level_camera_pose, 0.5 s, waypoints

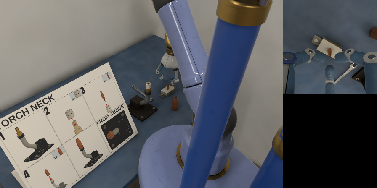R 145 705 925, 1 100 -1, -65 0 -76, 20, tips 0 -18 133, 16 9 132, -15 9 133. Base. Camera 1619, 1 65 76, 100 -2 0
R536676481501600499435500424020t500500500i500500500m500500500 B500500500

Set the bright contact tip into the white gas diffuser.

R535688481501600499432500427020t500500499
